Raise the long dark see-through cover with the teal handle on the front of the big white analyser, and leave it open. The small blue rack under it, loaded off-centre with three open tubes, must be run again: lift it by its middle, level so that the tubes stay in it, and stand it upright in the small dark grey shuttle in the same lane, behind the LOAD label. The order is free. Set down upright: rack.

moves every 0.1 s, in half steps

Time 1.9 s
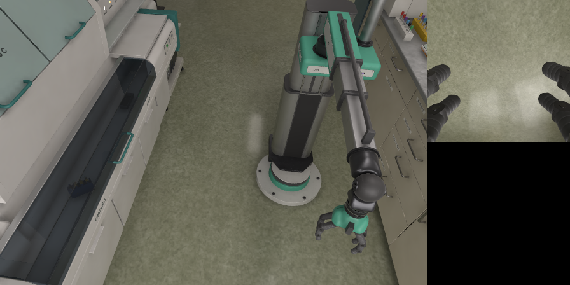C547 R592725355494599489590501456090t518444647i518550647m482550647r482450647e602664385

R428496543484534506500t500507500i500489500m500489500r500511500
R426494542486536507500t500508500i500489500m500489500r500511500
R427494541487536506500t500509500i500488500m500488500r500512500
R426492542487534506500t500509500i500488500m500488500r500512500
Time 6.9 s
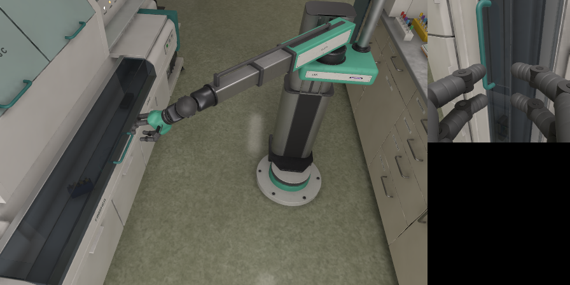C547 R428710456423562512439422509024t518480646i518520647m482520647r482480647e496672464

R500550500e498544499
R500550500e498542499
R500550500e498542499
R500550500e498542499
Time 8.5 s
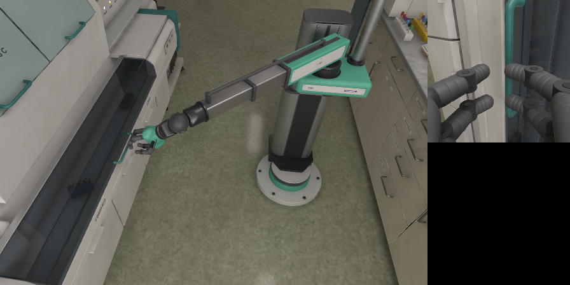C547 R418729456423563511438422509016t518483646i518515645m482516645r482485646e488690464

R448512502499498490500r500495502
R458516501499500487500t500499500
R470518502496500488500
R483516503497500491500m500501500
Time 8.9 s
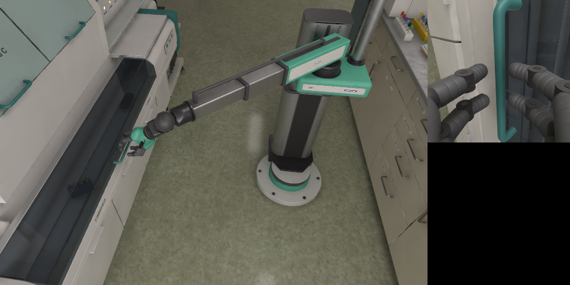C547 R410732457429570510431428510020t518482647i518518646m482518646r482481647e476689464

R489510505500500493500
hold
R498502499
Ri500501500
hold
Rt500504500i500496500m500497501r500505500
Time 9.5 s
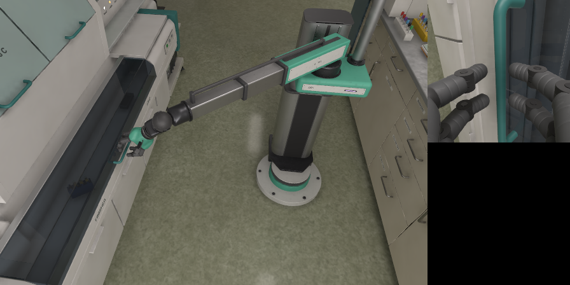C547 R410733457430571510430430510020t518482647i518518646m482518646r482482647e473689464

R497500501t500505500m500496500
R494502501t500505500i500496500m500495500r500506500
Rt500505500i500495500m500495500r500506500
R494502501t500505500i500496500m500495500r500506500
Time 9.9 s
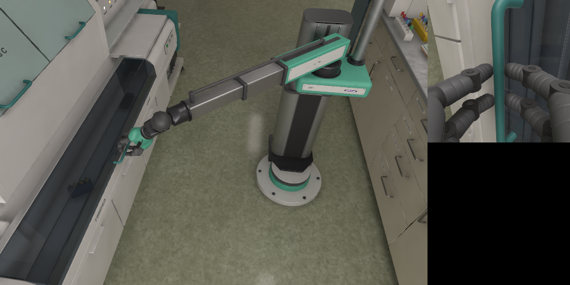C547 R409733457431571510430430510008t518488647i518512646m482512647r482489647e473689465

R494502501498500499500t500505500i500496500m500495500r500506500
R497500501t500505500i500496500m500495500r500506500
R503494499502500504500t500505500i500496500m500495500
R507484497502500511500i500496500m500496500
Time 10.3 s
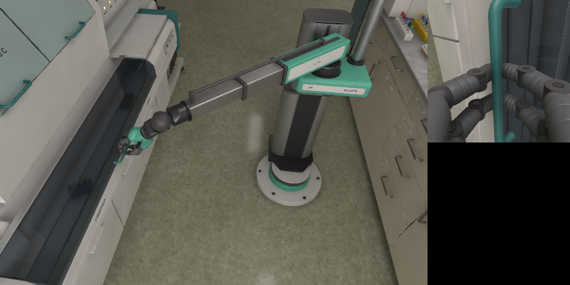C547 R409732457429570511431428510000t518492648i518507646m482507647r482493648e473689465

R511472498502500518500t500507497i500493497m500491496r500510495
R513462499503500524500t500522487i500475485m500474484r500530481
R513460499503500524500t500534477i500463471m500461469r500544465
R511462498502500518500t500536473i500460465m500459464r500546460
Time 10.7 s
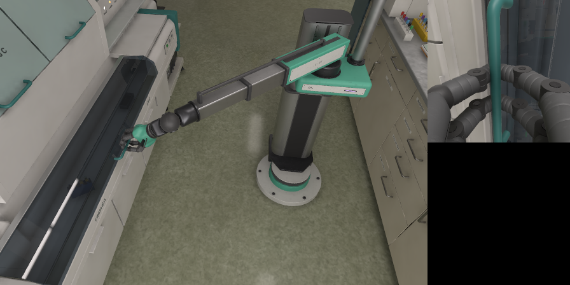C547 R410726457420559512442419508000t518493647i518503644m482503645r482495646e480689464

R508476498502500511500t500534475i500461467m500460465r500545461
R504490501499500504500m500460466
hold
hold
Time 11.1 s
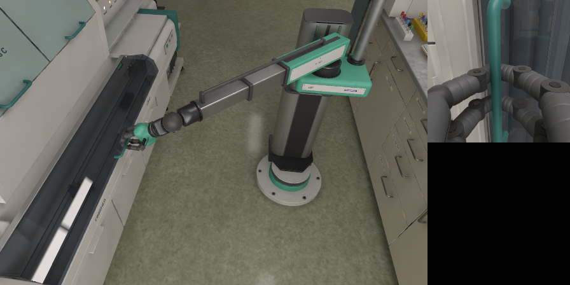C547 R411723457417555512446416508000t518494646i518502643m482503644r482495647e483689464

R503496499499500504500t500527483i500470479m500468477r500536473
R506488499502500508500t500509495i500491496m500490495r500513493
R507482500501500510500t500495500i500508503m500507502r500495500
R510478499501500510500t500492500i500512503m500511502r500491500
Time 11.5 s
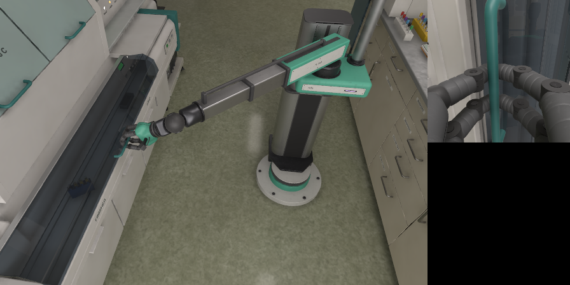C547 R411721457414550512450414507000t518490647i518503644m482504645r482492647e484690464

R513474499501500513500
R516468498502500516500t500499498m500507501r500497498
R516458498503500521500i500503500
R517448499504500527500t500505497r500505497
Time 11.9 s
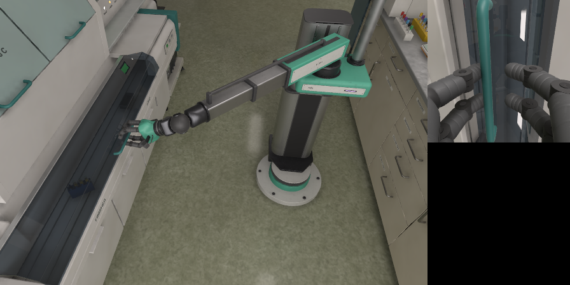C547 R413712456408537513464407505019t518479648i518514647m482514647r482479648e489690463

R516436498503500531500t500507497m500501500r500507497
R513428499504502534500t500509497i500493498m500493498r500512496
R506422502505500537500t500516495i500482493m500483493r500522492
R499420502506500538500t500523490i500473486m500473486r500532485
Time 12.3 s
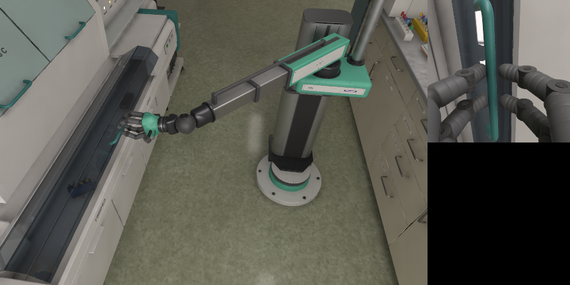C547 R413697456402511514489401502005t518484647i518505643m482505643r482484647e494690463

R491420503506500538500t500522490i500477487m500477487r500532484
R483422503505500537500t500515493i500489494m500490494r500522489
R483436503504500529500t500510496i500495498m500496498r500516493
R486454503503500521500t500507497i500501500m500502501r500512495
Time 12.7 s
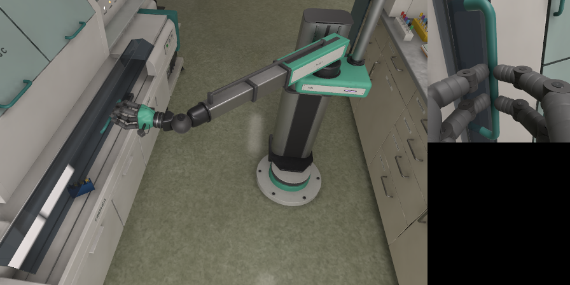C547 R409683457402488514511401498003t518484646i518503642m482502642r482483647e490690463

R494472501501500513500t500505498i500503502m500505503r500509497
Rt500504498i500505502m500506503r500507497
R504492501t500503499r500505498
Rt500503499i500504501m500503501r500505498
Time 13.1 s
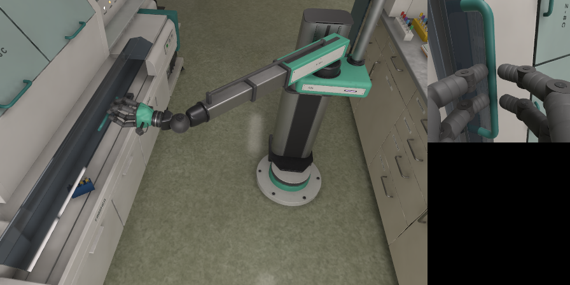C547 R408680457402485514515401498010t518482647i518507644m482508645r482481647e489690463

Rt500508498i500496499m500496498r500512496
R499492502501500503500t500520492i500481490m500480489r500528487
R493486503501500506500t500531483i500467477m500466476r500543473
R481474504502502511500t500528483i500471477m500471478r500539473
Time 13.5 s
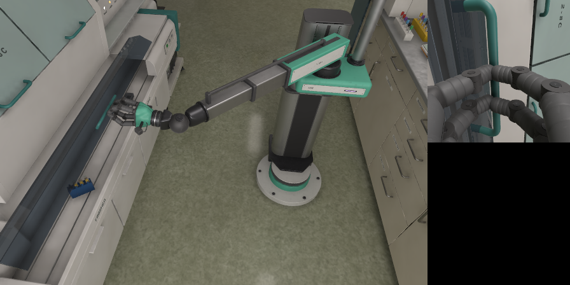C547 R407679457403482514518402498000t518490644i518499640m482497639r482488645e488690463

R470466506503502517500t500520488i500478485m500481487r500534479
R461462508502500518500t500515491i500483490m500486491r500528484
R453458510504500519500t500511494i500489494m500491495r500522488
R446462510504500519500t500511496i500490496m500491497r500520491
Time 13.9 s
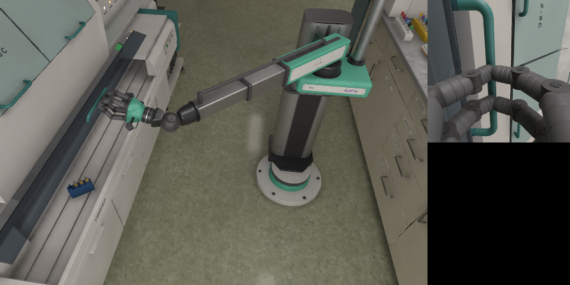C547 R401670458406468514531405495000t518490644i518500640m482501640r482492644e480690464

R444468508502498518500m500489496r500518492
R448474509500498514500
R453480510501498510500t501514493i500486493m500483492r500518489
R462492506500498507500t501515493i500485492m500480491r500518488
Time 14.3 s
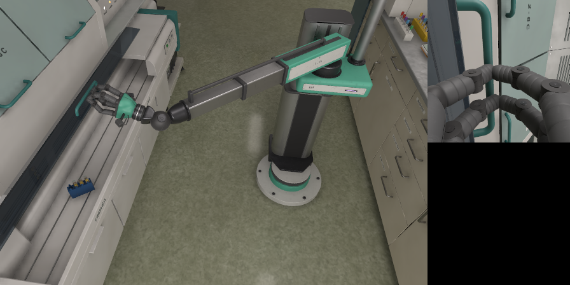C547 R395665459409461513538408493000t518490645i518500642m482505643r482496645e471689464

R470498506t500516492i500483491m500478489r500519487
R475500505498498503500t500517492i500482491m500475488r500519487
Rt500517491i500480489m500470483r500516489
Rt500518490i500478487m500468481r500516489
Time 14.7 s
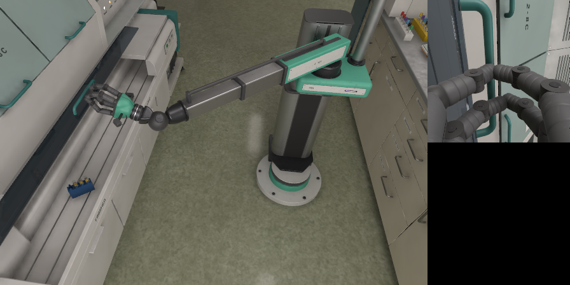C547 R393664459410459513540409493000t519491645i518501642m482510647r482501641e469690465

R496504499500500500500t500519490i500477486m500467480r500517489
Rt500520489m500466479r500518488
Rt500521488i500476485m500465478r500519487
Rt500522487i500475484m500464477r500521486
Rt500523487i500474483m500463476r500522485
R498502499497498501500t500521488i500476485m500466478r500520487
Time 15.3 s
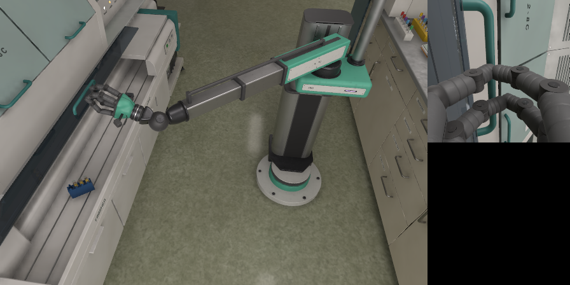C547 R393665459410459513540409493000t518491645i518500642m482509646r482501641e470690465

R514506493494496498500t500509494i500492495m500481489r500505496
R534514484486494496500t500491500i500516503m500506498r500483503
R550522476478492490500t500482501i500528505m500519500r500473505
R548534472474490485500t500483502r500476505
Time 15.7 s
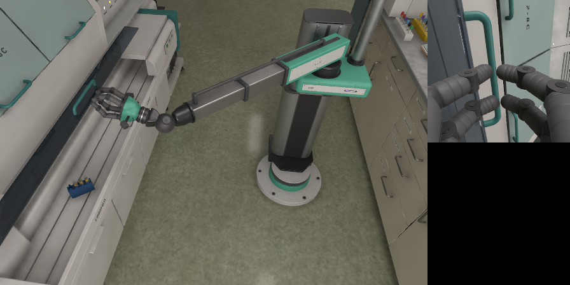C547 R400668456408464513537407503013t518483645i518512644m482513645r482487644e477690462

R529544471472490481500
R509548475471492478500
R494550477473492480500
R486550478474490478500
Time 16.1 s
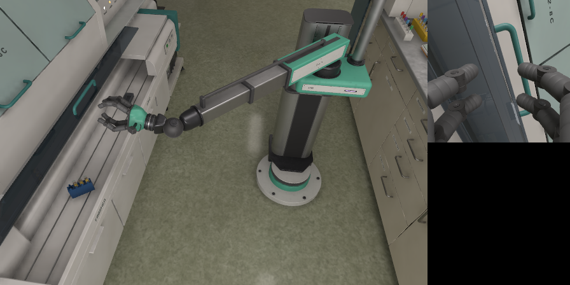C547 R403678450403481513522406526039t518472647i518527647m482527646r482473647e483690457

R481552478472490477500
R480552480472492477500
R478552478472492477500
R477550480472492477500
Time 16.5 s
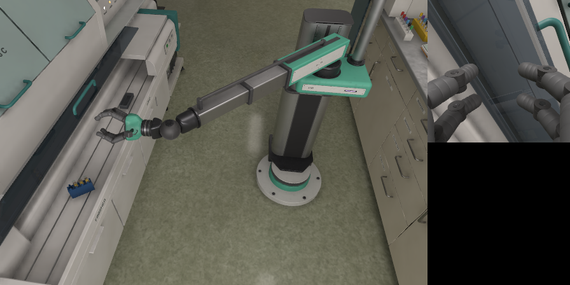C547 R399688446400497509506410543039t518472647i518528647m482527646r482473647e480690455

R480550480472492477500
R481548478474492478500
R481546478474492478500
R479544477471494478500
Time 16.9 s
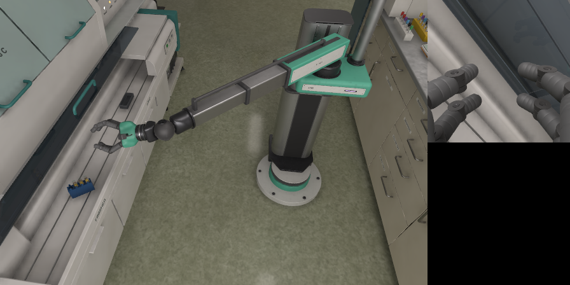C547 R394700440401517500487423563039t518472647i518528647m482527646r482473647e475690455

R481542478471494478500
R481542478472492477500
R480540480472492477500
R479536477471494478500
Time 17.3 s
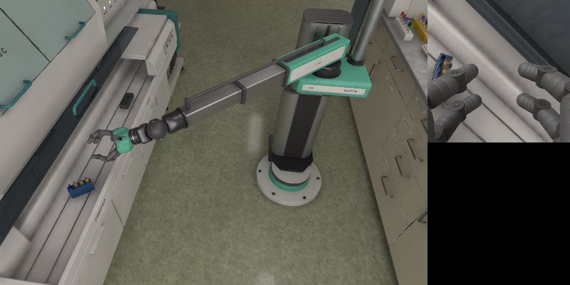C547 R390710435406532490472442577039t518472647i518528647m482527646r482473647e468690455

R482534476471494478500
R483532475471494478500
R482528476471496478500
R481526475471496478500
